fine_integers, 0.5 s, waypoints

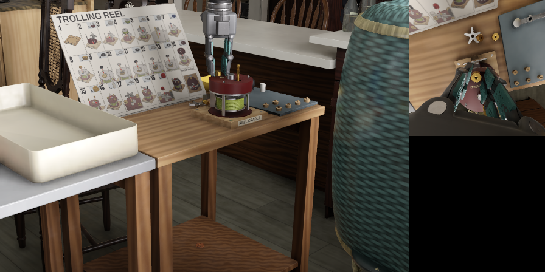R 638 -102 130, 2 -1 -100, -60 -80 -1, 27. Camera -363 1101 473, 62 -71 -33, -75 -66 1
63793,-10162,12993,-29790,9972,-262,2681

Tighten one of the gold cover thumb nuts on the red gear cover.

63712,-10126,12889,-30654,-6891,-167,2684
